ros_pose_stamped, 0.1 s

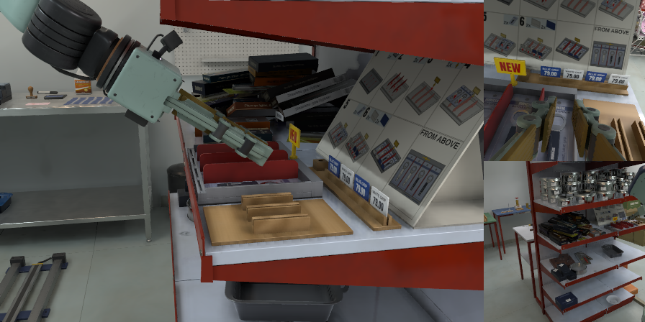R 895 -634 407, 83 -1 -55, -2 -100 -2, 27. Base. Camera 745 -1328 599, 18 94 -29, 98 -18 0
pose: {position: {x: 0.8946, y: -0.6341, z: 0.4072}, orientation: {x: -0.882, y: 0.011, z: -0.472, w: 0.003}}
gripper: {position: 0.0266}
base: {forward: 0.0000, left: 0.0000, turn_left: 0.000}

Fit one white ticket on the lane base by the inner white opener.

pose: {position: {x: 0.9041, y: -0.6624, z: 0.4088}, orientation: {x: -0.866, y: 0.026, z: -0.498, w: 0.032}}
gripper: {position: 0.0296}
base: {forward: -0.0001, left: -0.0003, turn_left: 0.000}
